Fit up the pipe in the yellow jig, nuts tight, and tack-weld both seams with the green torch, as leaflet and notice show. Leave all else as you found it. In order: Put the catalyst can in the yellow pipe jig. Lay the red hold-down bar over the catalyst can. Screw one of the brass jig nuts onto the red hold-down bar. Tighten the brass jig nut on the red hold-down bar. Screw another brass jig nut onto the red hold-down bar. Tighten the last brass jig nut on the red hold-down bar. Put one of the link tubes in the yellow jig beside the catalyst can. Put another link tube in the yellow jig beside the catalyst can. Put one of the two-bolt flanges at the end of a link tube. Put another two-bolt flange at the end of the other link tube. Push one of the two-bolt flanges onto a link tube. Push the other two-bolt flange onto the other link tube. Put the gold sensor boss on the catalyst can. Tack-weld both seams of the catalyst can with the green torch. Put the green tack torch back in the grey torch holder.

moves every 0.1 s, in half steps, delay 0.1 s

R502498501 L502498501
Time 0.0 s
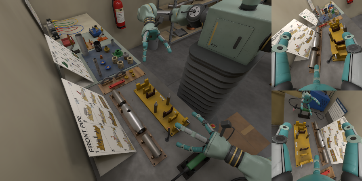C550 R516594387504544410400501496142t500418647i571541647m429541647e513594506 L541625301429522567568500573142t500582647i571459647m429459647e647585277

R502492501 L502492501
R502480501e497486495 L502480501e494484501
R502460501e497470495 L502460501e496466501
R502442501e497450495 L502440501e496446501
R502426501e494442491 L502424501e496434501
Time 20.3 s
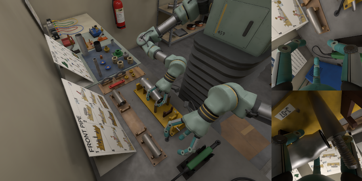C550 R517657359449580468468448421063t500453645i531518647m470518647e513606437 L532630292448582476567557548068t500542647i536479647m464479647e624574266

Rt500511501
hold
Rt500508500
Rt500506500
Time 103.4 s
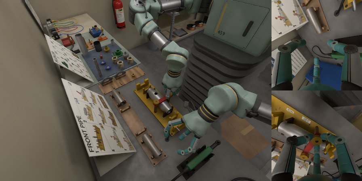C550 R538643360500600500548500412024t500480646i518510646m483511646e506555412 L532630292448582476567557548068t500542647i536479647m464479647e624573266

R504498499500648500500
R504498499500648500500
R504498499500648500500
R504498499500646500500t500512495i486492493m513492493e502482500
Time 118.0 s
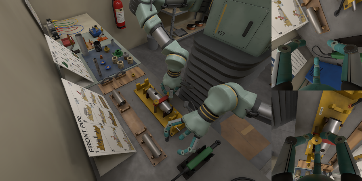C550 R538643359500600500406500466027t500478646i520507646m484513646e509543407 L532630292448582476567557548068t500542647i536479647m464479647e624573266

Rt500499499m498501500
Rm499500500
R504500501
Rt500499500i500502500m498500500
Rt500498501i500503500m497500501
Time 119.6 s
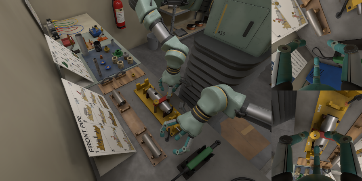C550 R536639360498600499406498466051t500466647i528516646m472517647e509539410 L529634293448582474567557547068t500542647i536479647m464479647e617577268

R351478548482488534500 L437576537489500499500
R345486547481486538500 L455556526492500500500
R348502545481486538500e467564632 L477532514
R351520538483486539500e470592627
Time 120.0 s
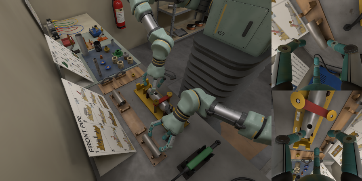C550 R512634367481598488411478461068t500458647i536521646m464521647e504537428 L516648299449580469568559543068t500542647i536479647m464479647e605585277

R354544535483488539500e477610613
R354562533483488539500e486608592
R361572529485488537500
R372572526486490534500
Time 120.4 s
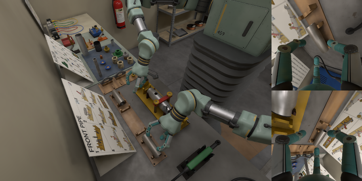C550 R488639372464590477420457458068t500458647i536521646m464521647e500550445 L515650300449580468567560543068t500542647i536479647m464479647e604587278

R402558521489492530500
R432544515491494523500
R463524507
hold
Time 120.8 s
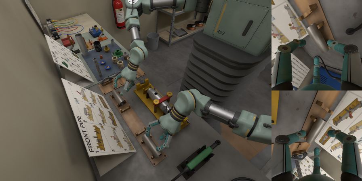C550 R469648375451582470430443457068t500458647i536521646m464521647e500562452 L515650300449580468567560543068t500542647i536479647m464479647e604587278

hold
hold
hold
hold
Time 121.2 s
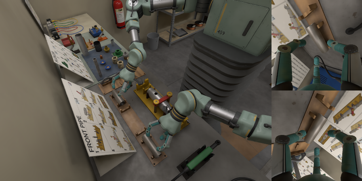C550 R467650376449580468432440457068t500458647i536521646m464521647e500564453 L515650300449580468567560543068t500542647i536479647m464479647e604587278

hold
R499514494 L495514495
R489526488 L487528489
R482540484 L477542483
R477546481 L475546482500502500500
R477544483 L475544482
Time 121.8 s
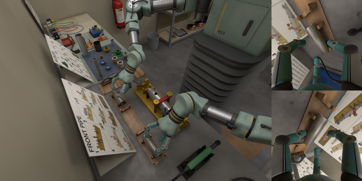C550 R465653374449580468432440457068t500458647i536521646m464521647e500566452 L513653299449580468567560543068t500542647i536479647m464479647e603588279

R482538486 L480538485
R491524490 L487526491
R499514494
hold
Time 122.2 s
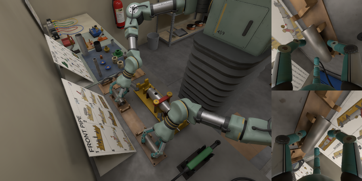C550 R461659372449580468432440457068t500458647i536521646m464521647e500570448 L509659296449580468568560542068t500542647i536479647m464479647e601592282

Rt500504500i497498500m504498500 Lt500496500i496502500m504502500
Rt500512500i490494500m510494500 Lt500488500i489506500m511506500
R506500500500500500500t500512500m510494500 Lt500488500i489506500m511506500
Rt500504500i497498500m503498500 Lt500496499i495503499m505503499
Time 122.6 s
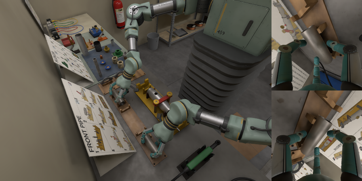C550 R460660371449580468432440457061t500462647i533520646m467519647e501571447 L508660296449580468568560542060t500537647i533481647m467481647e601592282

R504498501t500505498i494496498m507496497 Lt500490496i487508494m513508494
Rt500515493i482489491m519488490 Lt500480491i477515487m524515487
Rt500525489i471483484m529482483 Lt500476490i474517485m526516485
Rt500525489m526483485 Lt500473488i478517487m522517487
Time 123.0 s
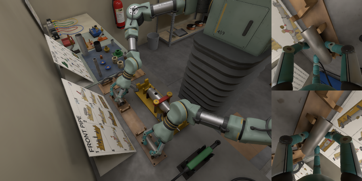C550 R460660371449580468432440457045t500467646i525516645m476516645e501571447 L508660296449580468568560542040t500533646i520485644m480485644e601592282

Rt500531487i481483489m520482488 Lt500469487i486516492m513517492
Rt500530487i487485491m513484491 Lt500468485i492517494m506517495
Ri490486493m510485493 Lt500470487i488515491m511515492
Ri490485492m510485492 Li488516490m512516490
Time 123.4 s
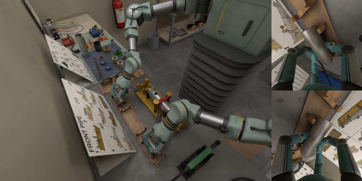C550 R460660372449580468432440457026t500466646i508513639m494513638e501571448 L508660296449580468568560542027t500533646i508487640m492487640e601592282

hold
hold
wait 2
R508498500 L506496500
hold
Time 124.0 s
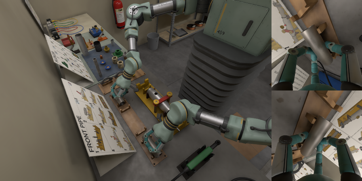C550 R460660372449580468432440457026t500467646i508513639m494513639e501571448 L508660296449580468568560542026t500533646i507487640m494487639e601592282

hold
hold
Lm510516491
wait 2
R507486502 L504486501
R509470502m510484491e497480497 L506470500e477482506
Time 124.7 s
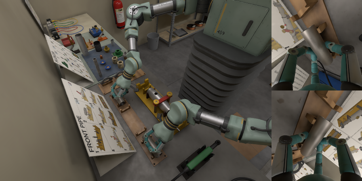C550 R461660371449580468432440457026t500467646i508513639m494513639e501571448 L508660296449580468568560542026t500533646i507487640m494487639e601592282

R514442507e496462507 L514442505e481466497
R526420512500500500500e496450517 L524420513
R541404523e499442535 L539404525499500502500
R559400528499500502500e502444547 L554400536
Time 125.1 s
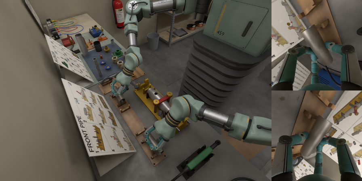C550 R462652373449580468433440457026t500467646i507513639m494513639e500566450 L510652297449580468568560542026t500533646i507487640m494487639e602588280

R580418538495500505500e505466561 L573418552496500509500
R600444543490498511500e509496562 L585444567495502514500
R618472549487498516500e512526563 L599474580492504518500
R626490551484498518500 L605490587493504520500
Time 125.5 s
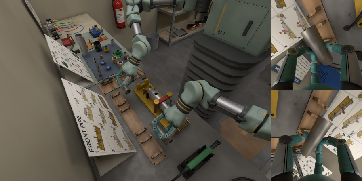C550 R473640378447577465435436459026t500467646i507513639m494513639e501559458 L520639305445577467565564541026t500533646i507487640m494487639e605582276

R630500550484498518500 L605500589491504523500
R626506549484498517500 L603506588493504520500
R612518544487498514500t500530488i490484491m509483491e517568535 L591520576494504518500e500574533
R592530539490500509500e517562525 L578532563e498570533
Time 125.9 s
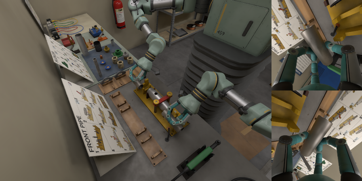C550 R492640386440569459442427464026t500466646i507513639m494513639e503568467 L535639318436569465558573536026t500533646i507487640m494487639e609590276

R568536530 L560538543498500507500m509517491e497556530
R549536523 L544538528
R530526513 L529526515
hold
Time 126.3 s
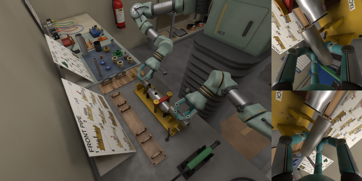C550 R502645391438565456444425466026t500466647i507512639m494513639e505577469 L544645325433566465556575535026t500533646i507487640m494487639e611600280

hold
hold
L504500501
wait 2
Lt500469487i490517491
hold
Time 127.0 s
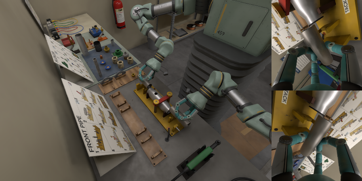C550 R503646392438565456444425466026t500466647i507512639m494513639e506579470 L545646326433566465556575535026t500533646i507487640m494487639e612602281

hold
hold
hold
R505498497
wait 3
R508504498 L504506499
R508510498500498502500 L502512500498498500500
R508518498i491484491m509482490 L501520498498496500500
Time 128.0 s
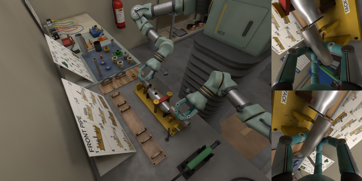C550 R502646391438565456444424466026t500466647i507512639m494513639e506579469 L545646326433566465556575535026t500534646i507487640m494487639e612602281

R508522498e507514511 L502526500
R508528498500498500500e509518512 L502530500
R506530499e509518512 L504532499500498500500
R507530496e506516507 L502530501
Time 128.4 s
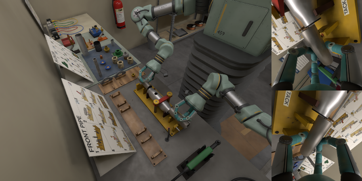C550 R503650391438565456445424466025t500466647i507512639m494512639e506582470 L544650325434565463555576535026t500534646i507487640m494487639e612604282

R507524496 L503526503
R510516491 L500516508
R513508486 L497508511i491517490m508517491
R515502484 L495502514
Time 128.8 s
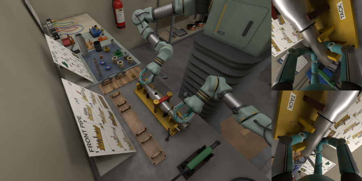C550 R503654391439565455445424465025t500466647i507512639m494512639e507586470 L544654326434565462555576536026t500534646i507487640m494487639e612606283

R516500483 L494502516
R515500484 L494502516e466498521
R515500484 L496502516
L499500511
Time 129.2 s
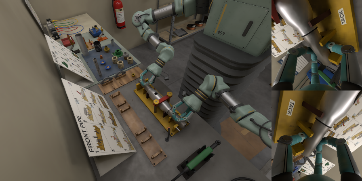C550 R504654388439565455445424466025t500466647i507512639m494512639e507588467 L543654328434565462555576536026t500534646i507487639m494487639e610608285

hold
hold
L503500503500500500500
hold
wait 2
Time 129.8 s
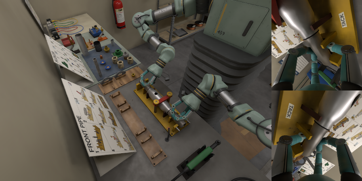C550 R505654387439565455445424465025t500466647i507512639m494512639e507588466 L542654329434565462555576535026t500533646i506487639m493487639e609608286

Rt500524491i491491494m509490493 L502502501t500476491i491510494m509511494
Rt500508498i498496498m502495498 Lt500492498i498505499m502505499
Rt500499500i501500500m499500500 Lt500501500i501500500m499500500
Rt500498500i502500500m498500500 Lt500502500i502500500m498500500
Rt500497500i503501500m498501500 Lt500503500i503500500m497500500
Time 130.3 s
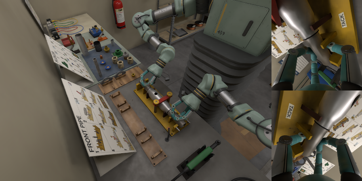C550 R505654387439565455445424465028t500465647i507513639m493513639e507588466 L542654329434565462555576535029t500534647i507486640m493486640e609608286

Rt500496500i504501501m497501501 Lt500504500i504499500m497499500
Rt500490499i520508505m479508505 Lt500510500i521492505m480492505
R506500499t500492500i528508507m473511507 L504500501t500507500i527489506m473489506
Rt500493500m474507506 Lt500503500i527494505m472494505
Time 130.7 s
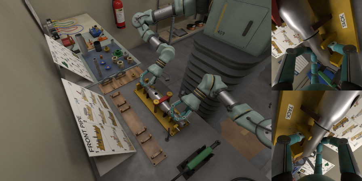C550 R505654387439565455445424465038t500459647i513516640m488516641e507588466 L542655329434565462555576535039t500540647i513483641m487483641e609608286

Rt500498500i512502503m487501503 Lt500497500i513500502m487500502
Rm496498501 Lt500497500i504503501
Rt500501500i500499501
hold
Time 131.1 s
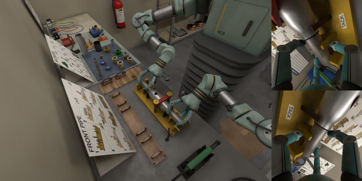C550 R505654387439565455445424465071t500454647i536521646m464521647e507588466 L542654329434565462555576535068t500541647i536479646m464479646e609608286

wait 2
R514492505t500501500 L514492505
R521484511 L523484511
R534470520501500498500 L535466518503500497500
R540454527502502493500t500504500i496497500m503498500e498472525 L544448520504502491500t500496500i497502500m503502500e489500507
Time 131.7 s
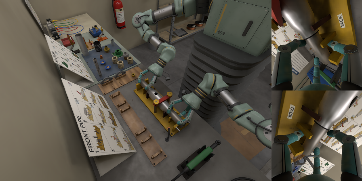C550 R507653388439565455445424465069t500455647i535521647m465521647e507589466 L543653330434565462555576536067t500541647i536479647m464479646e609608286

R529440532505510478500t500512500i490494500m510494500e492438535 L548426502504514476500t500488500i490506500m510506500e486454477
R508432539505518464500t500512500i489494500m510494500 L547412476503528462500i490506500e487398441
R471442547495534454500t500512500i489494500m510494500 L542410438493548456500t500497499i496502499m503502499e516352409
R440460554481548451500t500512500i495497500 L539416410485564456500t500489496i485509494m514508495
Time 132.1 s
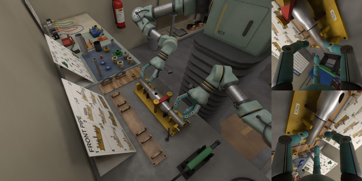C550 R509645394445573460434432467048t500466647i526516647m473516647e507583470 L550643330440574469567567532047t500531647i527484647m472484646e610605283

R418476560472560454500t500505500i495497500m504497500 L539424393478574460500t500498500i498501500m501501500
R407482563466566455500t500506500m504497500 L538432389475580467500t500490498i489507497m511507497
R405484563466566457500t500503499i495497499m504497499 L540438389474582471500t500503502i505497503m497498503
R407488563467566459500t500503500i499499500m502499500 L541450386476582477500
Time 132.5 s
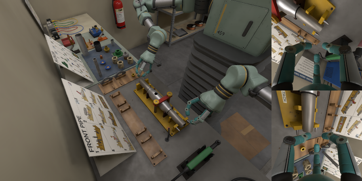C550 R497641403453581465414449499034t500475647i521512647m479512647e510571485 L556632315448583481585552496031t500524645i519489644m479488644e624582267

R411494564467564461500t500504499i494496498m505497498 L543460386479582481500t500505502
R415500565468564463500t500501500i501500500m500500501 L545472385479582483500
R423512571468566463500 L547478385481582482500
R431522579469568460500m498501501e525490533 L550482386482582484500m499500500
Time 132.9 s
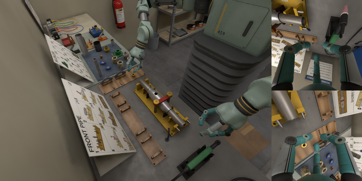C550 R483641413459584466411471536027t500478646i518510646m481510646e517567497 L562626298452588492580540455041t500529647i525486647m476486647e648570262

R442534587471570460500 L549484391482578486500
R449544591471572460500 L547486399484572487500
R461544582477564465500 L539490418485560491500
R474538567482550471500 L530494439490546492500
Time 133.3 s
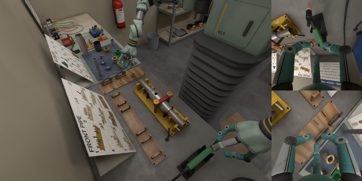C550 R473646426465587467428498570030t500477646i520511646m480511647e522565504 L569624282459591502558528424042t500529647i525486647m475486647e664565262

R486524543489532482500 L521496462493530496500
R495512522 L513498478
hold
hold
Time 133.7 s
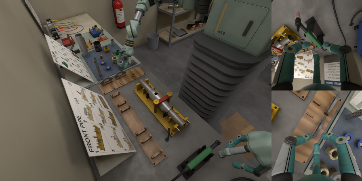C550 R470650433468589467442509581030t500477646i520511646m480511647e525566507 L572623276462592506545524414042t500529647i525486647m475486647e668564263

hold
hold
R506500499500500500500
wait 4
R506498499 L504502499
L503504497
hold
hold
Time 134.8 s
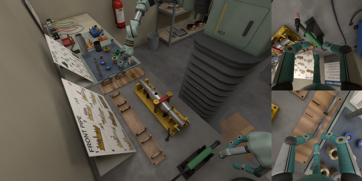C550 R470650433468589467443509581030t500477646i520511646m480511647e525566507 L572623275462592505545524414042t500529647i525486647m475486647e668564263

hold
R504502499
R501512496
R496524491498500499500
R492534485
